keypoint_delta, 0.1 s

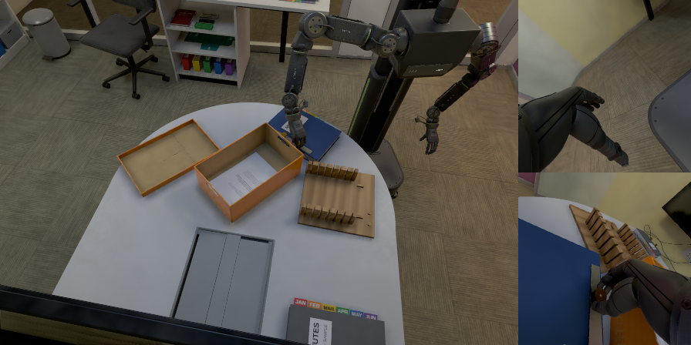R 194 1098 929, 0 100 -1, 39 -1 -92, 19, tips 12 23 105, 20 54 106, 5 54 106, -8 34 56, -18 33 50. L 970 1412 1174, 0 100 0, -9 0 100, 81, tips 13 10 103, 18 -89 104, 3 -90 105, -11 -90 102, -24 -88 86. Base. Camera 1914, 1 82 57, 100 -1 0

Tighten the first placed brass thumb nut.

R501501500506499484493499515t503524490i498492496m499492495r500500497l500500498 L500500500 B500500500
